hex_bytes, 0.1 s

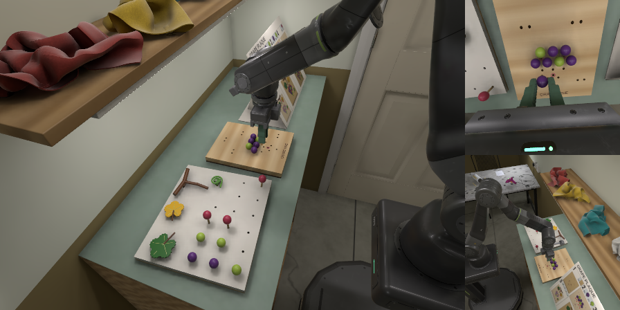R 63 494 595, 0 100 0, 35 0 94, 20. Base. Camera 583, -4 69 72, 100 6 0

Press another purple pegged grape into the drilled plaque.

8017FC7FF800800800FF5800800800
